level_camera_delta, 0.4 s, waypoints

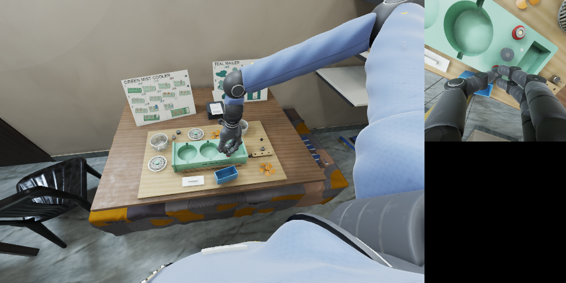R 80 659 497, 0 100 1, 84 0 55, 3, tips 0 -12 174, 15 14 177, -15 13 175. Base. Head -18 50. Camera 1593, 0 77 64, 100 0 0

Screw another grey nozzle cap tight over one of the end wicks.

R498504501499577501497t500505499i500494498m500497500 B500500500 E499500
